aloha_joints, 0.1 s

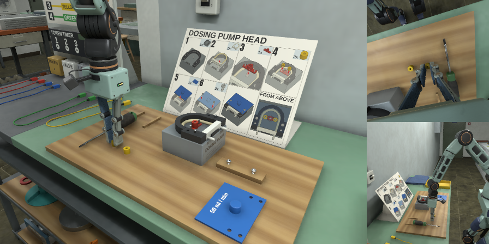R joints -7 38 10 115 -14 28 28, 454 119 843, 1 0 -100, 0 100 0, 15. Torso joints 377. Base. Camera 65 -375 1191, 73 51 -45, 57 -82 0
[-0.123, 0.660, 0.183, 2.009, -0.245, 0.486, 0.481, 0.11, 0.377, 0.000, 0.000, 0.000]

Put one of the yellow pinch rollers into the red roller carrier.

[-0.103, 0.618, 0.197, 2.011, -0.232, 0.525, 0.462, 0.07, 0.377, 0.000, 0.000, 0.000]
